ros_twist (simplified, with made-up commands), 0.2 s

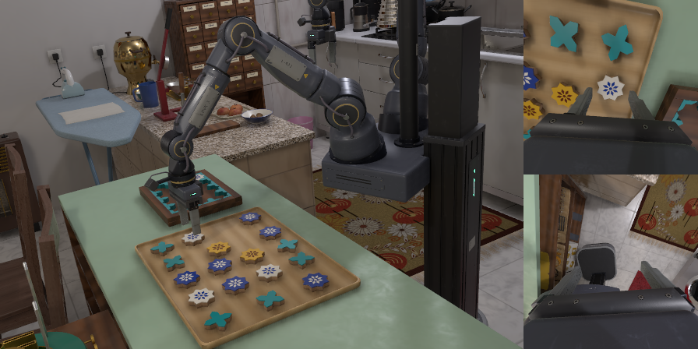R 396 -202 317, 0 0 -100, 0 -100 0, 110. L 308 594 56, 0 0 -100, 94 -33 0, 67. Base. Camera -731 1443 694, 62 -69 -36, -77 -63 -11

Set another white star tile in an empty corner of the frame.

right_twist: {linear: {x: 0.000, y: 0.000, z: 0.000}, angular: {x: 0.00, y: 0.00, z: 0.00}}
right_gripper: {position: 0.110}
left_twist: {linear: {x: -0.001, y: -0.006, z: -0.070}, angular: {x: 0.00, y: 0.00, z: 0.00}}
left_gripper: {position: 0.067}
cmd_vel: {linear: {x: 0.000, y: 0.000}, angular: {z: 0.00}}
